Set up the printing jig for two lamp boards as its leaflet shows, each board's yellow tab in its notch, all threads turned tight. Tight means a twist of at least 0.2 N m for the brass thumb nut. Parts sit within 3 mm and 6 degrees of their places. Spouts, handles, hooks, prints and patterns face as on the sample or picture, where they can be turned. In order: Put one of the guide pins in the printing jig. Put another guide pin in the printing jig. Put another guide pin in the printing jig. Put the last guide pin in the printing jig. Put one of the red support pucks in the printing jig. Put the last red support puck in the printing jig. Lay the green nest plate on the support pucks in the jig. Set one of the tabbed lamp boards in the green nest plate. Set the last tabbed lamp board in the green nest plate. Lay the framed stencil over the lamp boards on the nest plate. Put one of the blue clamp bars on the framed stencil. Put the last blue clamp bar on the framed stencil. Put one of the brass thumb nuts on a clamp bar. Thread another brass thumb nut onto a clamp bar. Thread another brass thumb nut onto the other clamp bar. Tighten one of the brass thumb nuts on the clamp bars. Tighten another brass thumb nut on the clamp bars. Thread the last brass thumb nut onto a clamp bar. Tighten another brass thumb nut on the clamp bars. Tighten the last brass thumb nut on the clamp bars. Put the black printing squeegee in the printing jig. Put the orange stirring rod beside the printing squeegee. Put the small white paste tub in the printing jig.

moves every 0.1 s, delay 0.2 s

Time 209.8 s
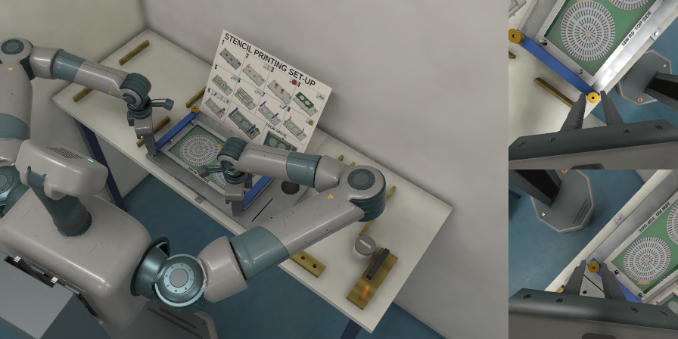C556 R488822432500600500511500599036e560735391 L418822487501600500511500401036e335744503

R500500499500440500500 L500499499500440500500
R500499499500432500500 L500500499500432500500
R499499499500430500500e501499500 L500500499500430500500e502501500
R500499499500429500500 L500499499500429500500
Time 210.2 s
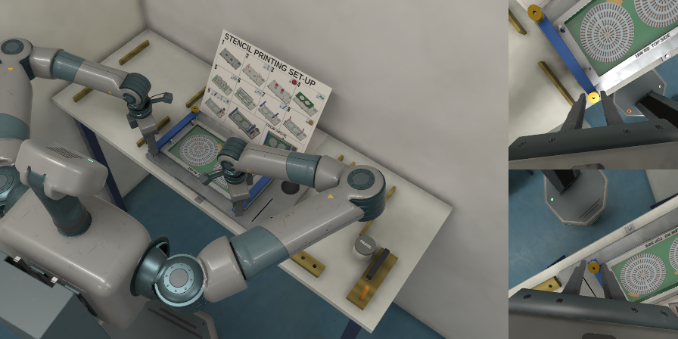C556 R488823432500600500457500590036e560736391 L418822488500600500562500421036e336744504

R500499499500429500500 L500499499500429500500
R500499499500429500500e499498501 L499499499500429500500e502500499
R499499499500429500500 L499499499500429500500
R499499500500429500500 L499499499500429500500
